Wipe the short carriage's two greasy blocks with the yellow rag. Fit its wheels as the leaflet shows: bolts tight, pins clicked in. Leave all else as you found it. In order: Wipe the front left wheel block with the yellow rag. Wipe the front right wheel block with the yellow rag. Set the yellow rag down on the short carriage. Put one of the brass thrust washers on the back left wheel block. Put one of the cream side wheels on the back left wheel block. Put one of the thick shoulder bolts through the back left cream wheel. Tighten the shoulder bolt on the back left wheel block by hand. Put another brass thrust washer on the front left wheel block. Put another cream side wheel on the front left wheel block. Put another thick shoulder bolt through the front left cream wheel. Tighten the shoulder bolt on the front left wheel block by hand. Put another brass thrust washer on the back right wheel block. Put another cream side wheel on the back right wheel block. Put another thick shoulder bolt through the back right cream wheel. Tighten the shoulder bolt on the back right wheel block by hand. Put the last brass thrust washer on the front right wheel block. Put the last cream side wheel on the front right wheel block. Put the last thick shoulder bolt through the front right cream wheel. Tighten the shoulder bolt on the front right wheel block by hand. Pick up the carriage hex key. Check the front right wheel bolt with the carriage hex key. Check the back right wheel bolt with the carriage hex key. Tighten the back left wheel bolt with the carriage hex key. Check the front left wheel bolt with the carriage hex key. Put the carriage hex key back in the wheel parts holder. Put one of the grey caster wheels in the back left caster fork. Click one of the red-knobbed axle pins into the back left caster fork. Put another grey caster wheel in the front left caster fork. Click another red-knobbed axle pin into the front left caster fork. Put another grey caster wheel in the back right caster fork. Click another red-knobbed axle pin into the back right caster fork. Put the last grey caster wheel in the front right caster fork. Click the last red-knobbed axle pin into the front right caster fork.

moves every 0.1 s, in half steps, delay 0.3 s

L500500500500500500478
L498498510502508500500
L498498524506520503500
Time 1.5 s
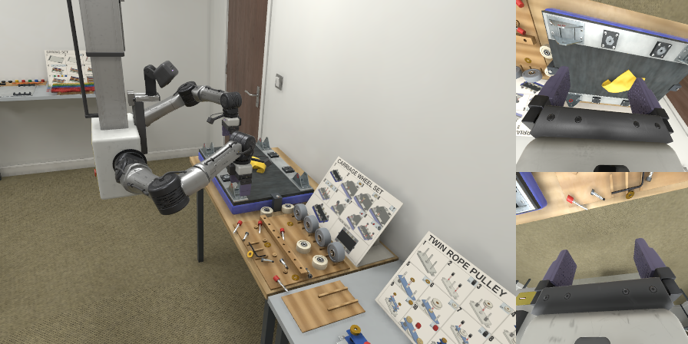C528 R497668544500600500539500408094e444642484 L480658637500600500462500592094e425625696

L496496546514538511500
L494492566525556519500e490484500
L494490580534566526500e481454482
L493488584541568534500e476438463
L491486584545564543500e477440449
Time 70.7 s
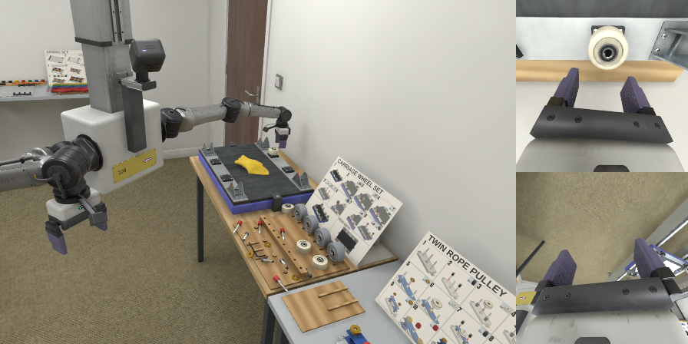C528 R410634416500600500450500414094e331608422 L547698720501600500477500597068e475638683

L471498377485478505500
L470498373482478507500
L470498375484476509500
L470498375484476509500e486500510
L470498373484478509500
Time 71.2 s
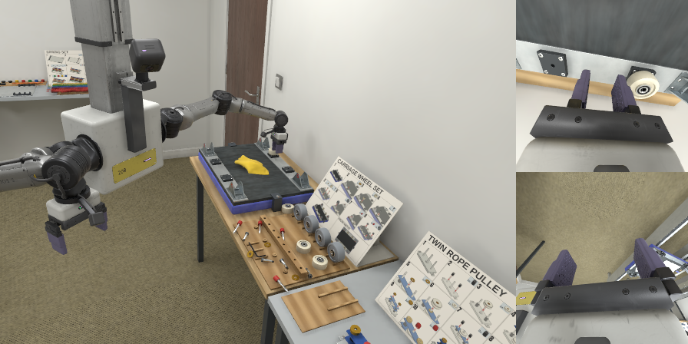C528 R410634416500600500450500414094e331608422 L542697698499600492463507593037e463631692

L470498375484478509500
L470500375486478510500
L470504375486478512500
L472510375486478512500
L472516375486478512500
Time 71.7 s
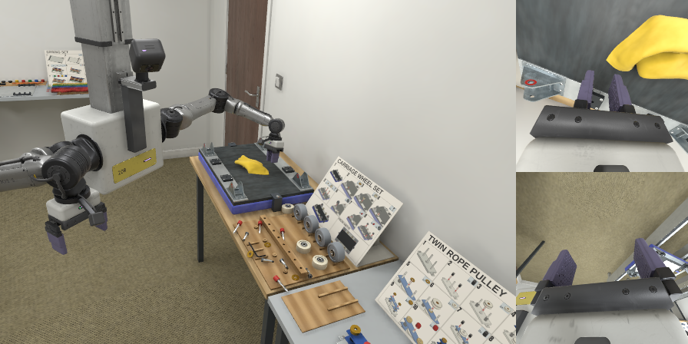C528 R410634416500600500450500414094e331608422 L533697661494597477442516580027e459630693

L469520377486478512500
L469520377487478514500
L471520377487478514500
L472518375487480514500
L471518377487480514500
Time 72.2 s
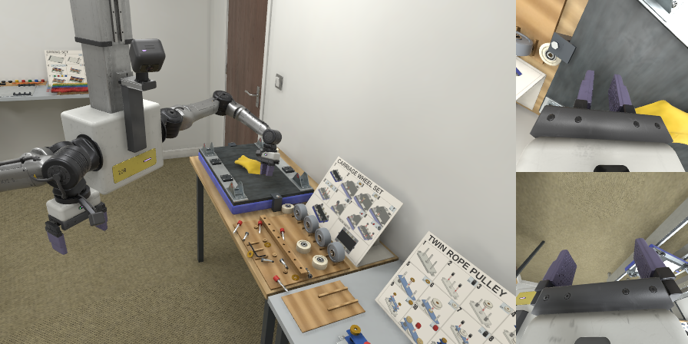C528 R410634416500600500450500414094e331608422 L524700628490593464426517565027e465633690

L471520377487480514500
L471520379487480516500e554526451
L471518377489480516500
L473516379489480514500
L472518385489482516500
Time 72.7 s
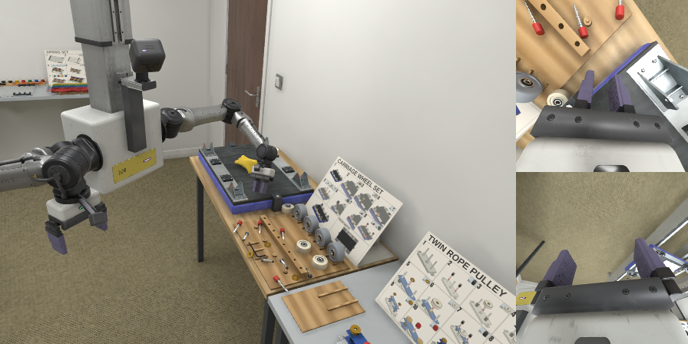C528 R410634416500600500450500414094e331608422 L517705598487587453414513549027e478640681

L474516396489484514500
L482512422492488511500
L487508449495492507500
L494504477
hold
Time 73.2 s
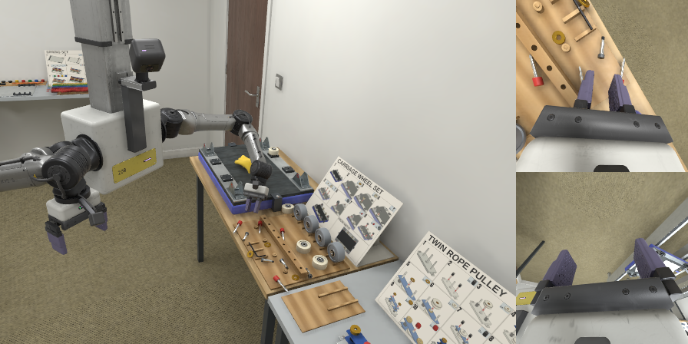C528 R410634416500600500450500414094e331608422 L509710564483579441405503530027e491649665

L502500500
hold
hold
hold
L497514493
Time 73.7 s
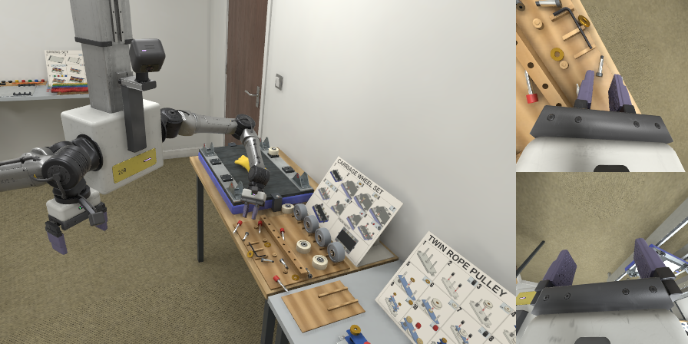C528 R410634416500600500450500414094e331608422 L507711557483577439404500527027e494651660

L495530485
L492548476500502500500
L493558472e515524464
L495554481
L498540489
L498528498
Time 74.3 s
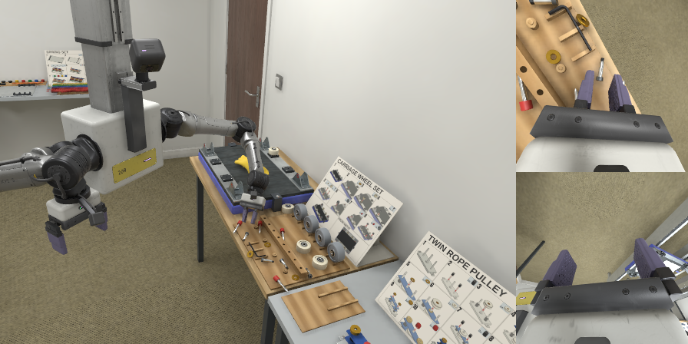C528 R410634416500600500450500414094e331608422 L506717554483577439404500528027e495655657

L500518500
hold
hold
hold
L500500500502500500473
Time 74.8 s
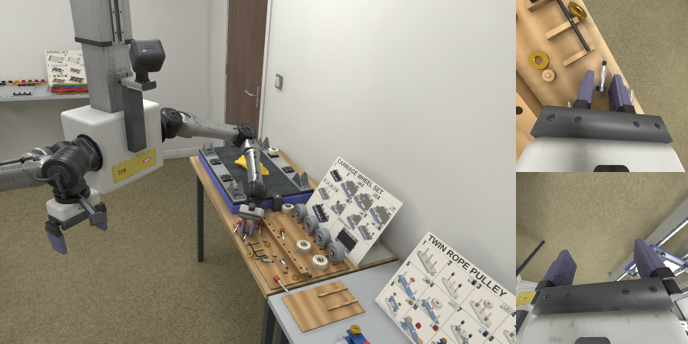C528 R410634416500600500450500414094e331608422 L506727551482577439404500528027e497659652

hold
hold
hold
hold
hold
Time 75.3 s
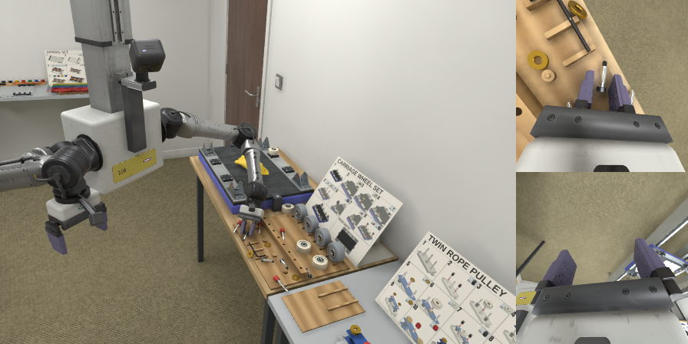C528 R410634416500600500450500414094e331608422 L506727551482578439404500528026e497659652

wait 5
L500498500
L500494502
L502482511502500500500
L506468525506500501500
L512458555513496504500
L517454586521494508500
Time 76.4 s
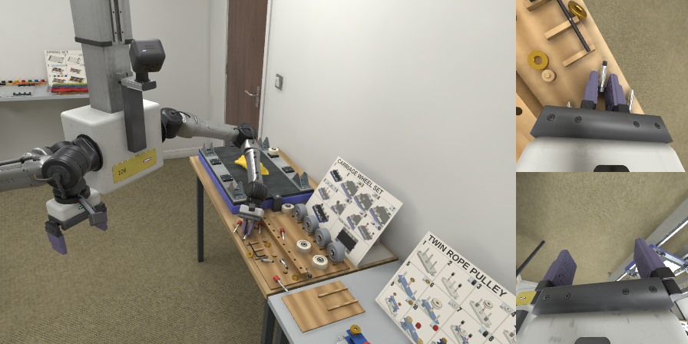C528 R410634416500600500450500414094e331608422 L506727551482578440404500528015e497659652

L521454609527492509500
L523458620531492510500
L524460624533492510500
L526460627533490508500
L526460627533490508500
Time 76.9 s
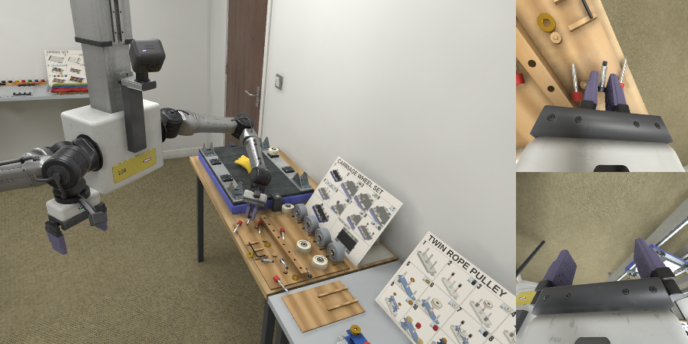C528 R410634416500600500450500414094e331608422 L509716568481585451403492523015e492649663

L526462629535490506500
L525466631535490506500
L527468631535490506500
L527468631536488504500
L527470631536488502500
